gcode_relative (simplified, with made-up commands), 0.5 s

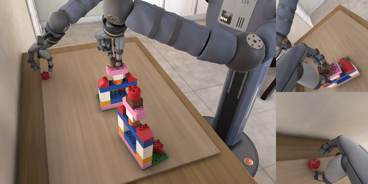R 725 -405 59, 0 0 -100, 64 -77 0, 44, tips 15 17 124, 24 76 125, 6 76 125, -10 41 66, -21 39 60. L 572 -85 198, 0 0 -100, 28 96 0, 25, tips 15 -27 124, 24 -67 125, 5 -67 125, -10 -42 56, -22 -42 51. Base. Camera 902 474 576, -47 -63 -62, -81 59 1

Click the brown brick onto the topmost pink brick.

T1 G91 G1 X0.0 Y0.0 Z0.0 A0.0 B0.0 C0.0 S44.6
T2 G91 G1 X-0.5 Y0.4 Z-5.0 A-0.4 B0.3 C-0.6 S10.4
